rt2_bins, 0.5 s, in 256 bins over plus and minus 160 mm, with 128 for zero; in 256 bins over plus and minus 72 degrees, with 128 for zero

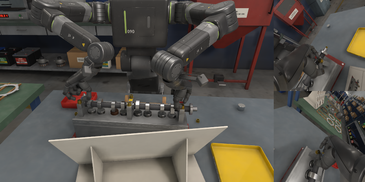R 470 -188 168, 0 -1 -100, 1 -100 1, 13, tips 18 27 107, 17 66 108, 7 44 74, -10 40 66, -21 39 60. L 468 202 167, 0 0 -100, 87 -49 0, 12, tips 17 -28 106, 18 -66 107, 6 -44 74, -10 -40 66, -22 -39 60. Base. Camera 1079 128 582, -86 -13 -50, -13 99 -2

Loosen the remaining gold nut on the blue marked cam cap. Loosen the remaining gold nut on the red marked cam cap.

0 128 128 123 128 128 128 223 128 129 128 128 127 128 128 128 128 128 128 128 128 128 128 128 128 125 128 128 128 224 128 127 128 128 129 128 128 128 128 128 128 128 128 128 128 128 128 128
